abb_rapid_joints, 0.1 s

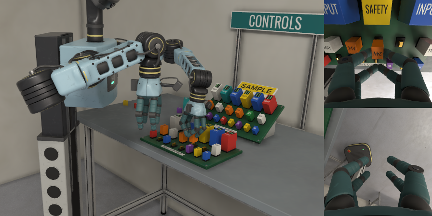R joints 101 102 -76 132 105 -110 128, 297 -385 222, 0 0 -100, -10 -99 0, 36, tips 18 -26 131, 19 26 131, -19 26 131, -19 -26 131. L joints 95 4 -105 79 -74 76 28, 433 -63 69, -12 -6 -99, 72 -69 -5, 15, tips 18 15 129, 19 -16 130, -19 -4 126, -19 5 126. Torso joints 706. Base. Camera 379 -1309 541, -5 96 -28, 100 6 2
T_ROB_R: MoveAbsJ [100.5,102.1,-75.9,131.7,104.9,-109.5,127.9], vmax, fine, tool0;
T_ROB_R: g_MoveTo 36.0;
T_ROB_R: Set_thumb [18.1,-26.1,130.6];
T_ROB_R: Set_index [18.6,26.2,131.0];
T_ROB_R: Set_middle [-18.6,26.1,130.8];
T_ROB_R: Set_ring [-18.6,-25.8,131.0];
T_ROB_L: MoveAbsJ [95.2,4.2,-104.5,79.0,-74.2,76.0,28.0], vmax, fine, tool0;
T_ROB_L: g_MoveTo 14.9;
T_ROB_L: Set_thumb [18.5,14.7,129.4];
T_ROB_L: Set_index [18.6,-16.4,130.5];
T_ROB_L: Set_middle [-18.6,-4.4,126.0];
T_ROB_L: Set_ring [-18.6,5.3,126.1];
Set_torso [706.3];
Set_base [0.0,0.0,0.0];

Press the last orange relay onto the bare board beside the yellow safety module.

T_ROB_R: g_MoveTo 35.7;
T_ROB_R: Set_middle [-18.6,26.2,130.8];
T_ROB_R: Set_ring [-18.6,-26.1,131.1];
T_ROB_L: MoveAbsJ [95.3,4.2,-104.5,79.1,-74.2,76.0,28.1], vmax, fine, tool0;
T_ROB_L: g_MoveTo 0.0;
T_ROB_L: Set_thumb [18.5,-10.3,115.6];
T_ROB_L: Set_index [18.6,24.4,102.5];
T_ROB_L: Set_middle [-18.6,21.1,107.4];
T_ROB_L: Set_ring [-18.6,-20.7,107.1];
